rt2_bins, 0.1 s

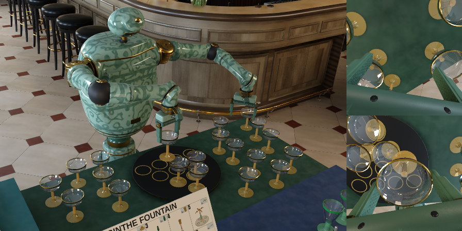R 446 -52 272, -1 -1 -100, -2 -100 1, 87. L 419 510 170, -3 1 -100, -89 -46 2, 110. Base. Camera 1487 -1024 1136, -64 61 -47, 68 73 3

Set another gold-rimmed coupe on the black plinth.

0 127 146 128 129 129 130 60 125 145 127 128 128 128 0 128 128 128
